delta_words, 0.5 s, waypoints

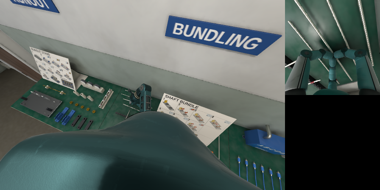R -49 783 329, 0 100 0, 98 0 18, 3, tips 0 -8 137, 12 7 137, -7 4 137. Base. Camera 1574, 0 88 47, 100 0 0

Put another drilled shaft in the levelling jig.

R left 57 up 97 near 12 tipaway 7 cw 6 tipright 3 close 3t500507495i489494493m510494492 B500500500
